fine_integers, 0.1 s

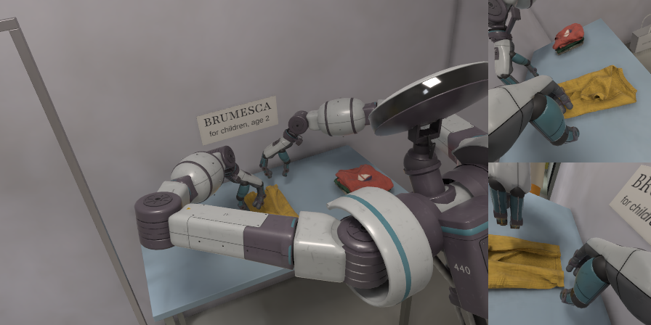R 879 -2 86, -5 1 -100, 57 82 -2, 44, tips 21 26 153, 30 90 155, 6 90 154. L 725 199 96, -8 17 -98, -19 96 18, 45, tips 21 -25 153, 30 -90 154, 6 -90 154. Base. Camera -385 609 1030, 80 -30 -53, -42 -90 -13
87877,-151,8578,-9201,-29520,118,4398,2124,2565,15320,3011,9002,15493,582,9004,15448,72459,19900,9637,3052,-30517,-2774,4459,2124,-2516,15316,2978,-9015,15424,581,-9014,15405,0,0,0

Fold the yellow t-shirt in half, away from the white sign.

87913,-206,8760,-10811,-28844,68,4430,2138,2536,15322,3007,9009,15490,586,9011,15444,75156,19410,9831,5258,-30049,-2308,4450,2142,-2455,15243,2983,-9058,15428,580,-9006,15409,-3,1,0
